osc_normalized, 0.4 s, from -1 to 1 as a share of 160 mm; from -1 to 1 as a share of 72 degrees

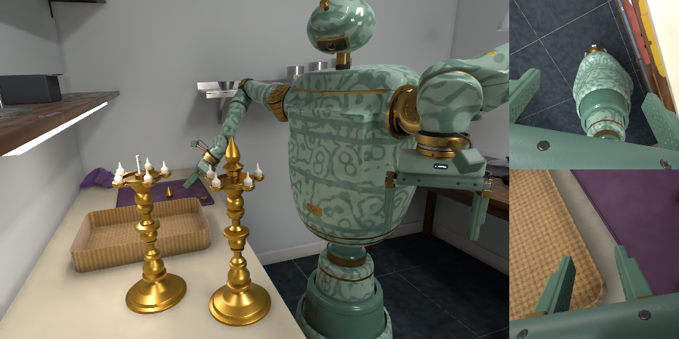R 317 -522 132, 60 -38 -71, -54 -84 0, 43. L 256 364 284, -1 -1 -100, 57 -82 0, 110. Base. Camera 741 592 523, -53 -80 -28, -83 56 -3

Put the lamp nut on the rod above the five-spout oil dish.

[-0.441, -0.379, -0.200, 0.002, -0.005, -0.025, 0.22, 0.000, 0.000, 0.000, 0.000, 0.000, 0.000, -1.00, 0.000, 0.000, 0.000]
